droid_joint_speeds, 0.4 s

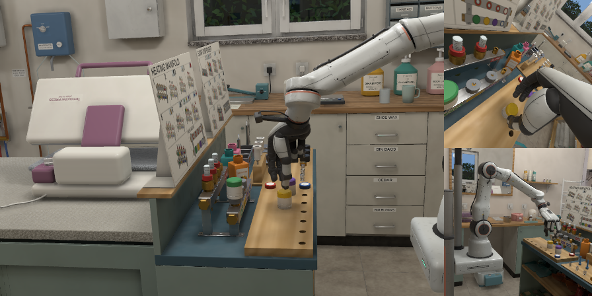R joints -6 -1 118 -61 71 78, 543 -74 973, 1 1 -100, 32 -95 -1, 50, tips 21 31 176, 34 102 178, 9 102 178, -14 58 92, -31 56 82. Torso joints 441. Base. Camera 450 1349 1435, 17 -95 -25, -98 -17 -5

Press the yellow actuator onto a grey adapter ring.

[0.03, -0.03, 0.11, -0.01, -0.13, 0.05, 0.63, 0.000, 0.000, 0.000, 0.000, 0.000, 0.000, 0.000, 0.000, 0.000, 0.000, -0.002, 0.003, 0.001, -0.003, 0.004, 0.000, 0.000, 0.000, 0.000]
